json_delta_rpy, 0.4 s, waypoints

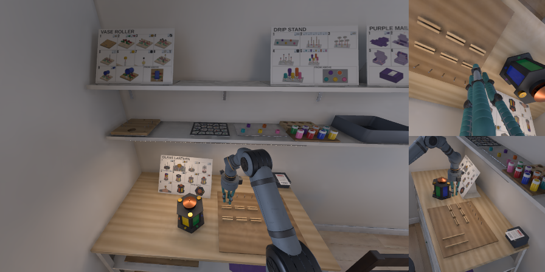R 611 57 156, 0 0 -100, -94 35 0, 24. Base. Camera 31 174 915, 88 5 -47, 5 -100 0

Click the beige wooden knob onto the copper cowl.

{"arm": {"position": {"x": -19.0, "y": 141.4, "z": 50.5}, "rotation": {"roll": 0.2, "pitch": -0.1, "yaw": 6.9}, "grip": 0.11}}
